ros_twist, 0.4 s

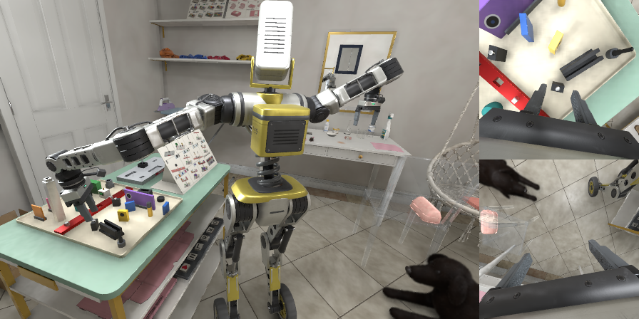R 192 -649 338, 0 0 -100, 0 100 0, 110. L 17 657 74, 0 -21 -98, -100 -2 0, 48. Base. Camera -738 345 560, 89 -27 -37, -28 -96 4

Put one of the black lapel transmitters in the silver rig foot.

right_twist: {linear: {x: 0.000, y: 0.000, z: 0.000}, angular: {x: 0.00, y: 0.00, z: 0.00}}
right_gripper: {position: 0.110}
left_twist: {linear: {x: 0.004, y: -0.002, z: -0.045}, angular: {x: 0.00, y: 0.00, z: 0.00}}
left_gripper: {position: 0.048}
cmd_vel: {linear: {x: 0.000, y: 0.000}, angular: {z: 0.000}}
